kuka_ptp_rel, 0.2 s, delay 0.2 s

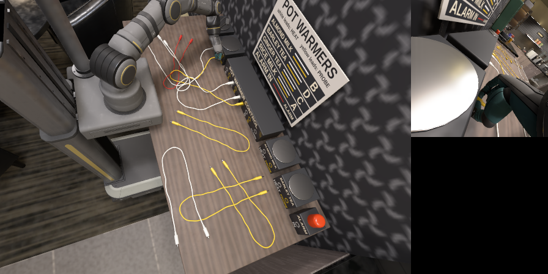R joints -42 70 -13 51 -19 82 140, 523 206 844, 12 -2 -99, -11 -99 0, 0, tips 14 30 90, 15 47 92, 5 37 53. Torso joints 571. Base. Camera 108 -474 1591, 26 34 -90, 94 -31 16

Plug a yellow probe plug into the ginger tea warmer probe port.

PTP_REL {A1 -0.07, A2 -0.41, A3 -0.02, A4 0.68, A5 -0.03, A6 -0.26, A7 0.08}
GRIP(3.3)
SET_thumb({thumb_x 0.5, thumb_y -3.3, thumb_z 0.0})
SET_index({index_x -0.2, index_y 1.9, index_z -0.3})
